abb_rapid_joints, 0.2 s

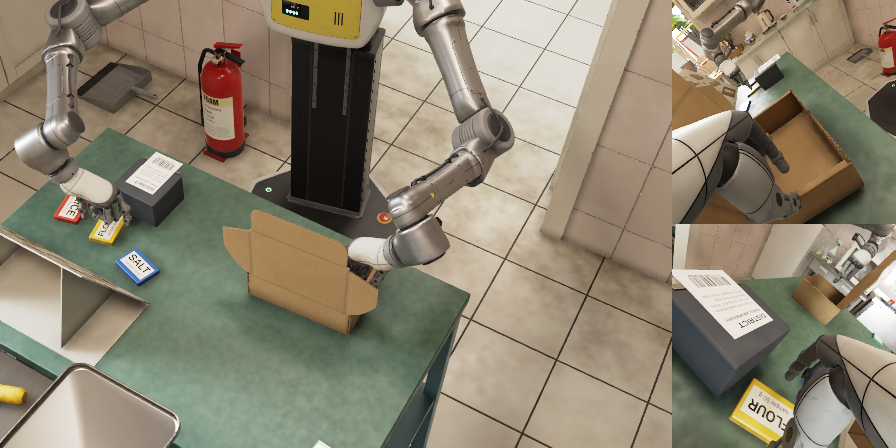R joints 48 56 -47 80 106 -73 -69, 650 -319 864, -1 0 -100, -2 100 0, 54, tips 11 3 134, 16 99 135, 7 47 80, -11 44 71. L joints 50 43 -28 73 96 -94 -71, 679 279 925, -2 -4 -100, 16 99 -4, 14, tips 15 -29 134, 17 -71 135, 7 -47 81, -11 -44 71. Torso joints 753. Base. Camera 1778 466 2362, -64 -15 -75, -28 96 5
T_ROB_R: MoveAbsJ [48.1,55.5,-46.9,79.6,105.8,-73.1,-69.2], vmax, fine, tool0;
T_ROB_R: g_MoveTo 54.3;
T_ROB_R: Set_thumb [10.8,2.8,134.0];
T_ROB_R: Set_index [16.1,99.4,135.3];
T_ROB_R: Set_middle [6.6,47.3,80.0];
T_ROB_R: Set_ring [-10.6,43.5,71.0];
T_ROB_L: MoveAbsJ [49.8,43.4,-28.1,73.3,96.0,-93.6,-70.5], vmax, fine, tool0;
T_ROB_L: g_MoveTo 14.0;
T_ROB_L: Set_thumb [15.0,-29.2,134.3];
T_ROB_L: Set_index [16.8,-71.4,135.0];
T_ROB_L: Set_middle [6.5,-47.4,80.8];
T_ROB_L: Set_ring [-11.0,-43.6,71.2];
Set_torso [753.2];
Set_base [0.0,0.0,0.0];

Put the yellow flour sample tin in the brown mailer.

T_ROB_R: MoveAbsJ [47.3,54.2,-47.1,77.8,104.9,-72.3,-70.8], vmax, fine, tool0;
T_ROB_R: g_MoveTo 54.7;
T_ROB_R: Set_thumb [11.2,2.6,134.0];
T_ROB_R: Set_index [16.1,99.8,135.3];
T_ROB_R: Set_middle [6.9,47.5,80.2];
T_ROB_R: Set_ring [-10.7,43.4,70.9];
T_ROB_L: g_MoveTo 14.4;
T_ROB_L: Set_thumb [15.3,-29.3,134.6];
T_ROB_L: Set_index [16.6,-71.8,135.0];
T_ROB_L: Set_middle [6.4,-47.6,81.2];
T_ROB_L: Set_ring [-11.0,-43.6,71.3];
